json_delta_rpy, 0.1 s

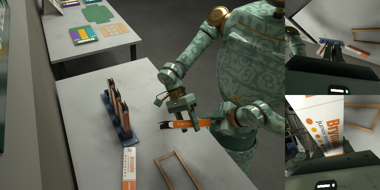R 526 25 229, 12 71 -69, 14 -70 -70, 53. L 432 24 199, 14 -71 -69, 77 51 -37, 10. Base. Camera 949 297 847, -44 -58 -68, -78 62 -2

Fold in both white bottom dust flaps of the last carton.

{"right": {"grip": 0.44}, "left": {"position": {"x": -3.1, "y": -0.9, "z": 0.4}, "rotation": {"roll": -0.3, "pitch": 1.0, "yaw": 1.1}, "grip": 0.10}}
